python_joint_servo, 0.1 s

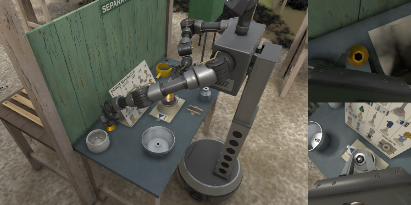R joints 80 2 -105 117 -59 -46 -40, 402 89 208, 34 46 -82, 81 -59 0, 31. L joints 66 39 -109 43 -29 19 -107, 650 453 37, 35 -24 -91, -56 -83 0, 56. Torso joints 839. Base. Camera -134 1179 1194, 37 -62 -69, -86 -52 0
right.servo_j([1.394, 0.030, -1.828, 2.047, -1.023, -0.797, -0.702])
right.gripper.move(0.031)
left.servo_j([1.152, 0.679, -1.894, 0.744, -0.502, 0.338, -1.875])
left.gripper.move(0.056)
torso.move(0.839)
base.move(0.000, 0.000, 0.000)

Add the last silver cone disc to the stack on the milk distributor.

right.servo_j([1.350, 0.044, -1.845, 2.017, -0.969, -0.820, -0.781])
right.gripper.move(0.000)
left.servo_j([1.151, 0.676, -1.895, 0.739, -0.501, 0.339, -1.876])
